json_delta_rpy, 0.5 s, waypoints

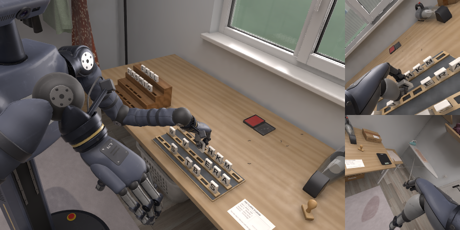R 513 -203 1225, 0 0 -100, 100 0 0, 96, tips 15 -12 123, 21 106 124, 4 106 125, -13 107 122, -28 104 102. L 527 414 864, 5 7 -100, -53 -84 -8, 7, tips 15 -36 124, 24 -57 125, 6 -58 125, -10 -41 57, -21 -41 52. Base. Camera 680 -490 1646, -26 78 -58, 93 36 8

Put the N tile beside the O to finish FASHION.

{"right": {"position": {"x": -0.6, "y": 0.4, "z": 0.4}}, "left": {"position": {"x": -78.4, "y": 67.7, "z": 35.7}, "rotation": {"roll": -0.3, "pitch": 0.6, "yaw": 0.0}, "grip": 0.00, "thumb": {"thumb_x": 2.2, "thumb_y": -14.3, "thumb_z": -4.4}, "index": {"index_x": -1.4, "index_y": 8.5, "index_z": -3.1}, "middle": {"middle_x": -0.3, "middle_y": 6.2, "middle_z": -2.6}, "ring": {"ring_x": -0.8, "ring_y": -0.7, "ring_z": -1.4}, "little": {"little_x": 0.4, "little_y": 0.2, "little_z": 0.2}}, "base": {"forward": -0.1, "left": 0.1, "turn_left": 0.0}}
